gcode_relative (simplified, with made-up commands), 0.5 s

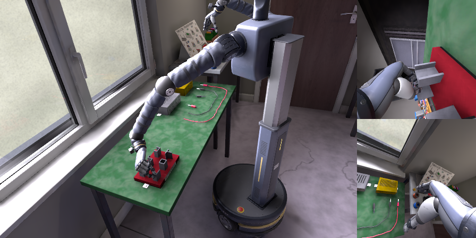R 556 -166 500, 0 0 -100, 100 0 0, 96, tips 15 -12 123, 21 106 124, 4 106 125, -13 107 122, -28 104 102. L 75 710 60, -75 -31 -59, 43 -90 -7, 0, tips 15 -37 124, 16 -55 126, 7 -46 63, -10 -43 56, -22 -42 51. Base. Camera -670 1060 892, 68 -49 -55, -62 -78 -8

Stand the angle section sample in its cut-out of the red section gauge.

T2 G91 G1 X1.4 Y-0.4 Z24.5 A0.0 B0.0 C0.0 S7.0
T2 M100 (thumb) -0.2 3.7 1.1
T2 M100 (index) -1.1 -5.5 -1.1
T2 M100 (middle) 0.0 1.3 7.9
T2 M100 (ring) 0.4 1.5 6.0
T2 M100 (little) -0.1 2.4 4.7
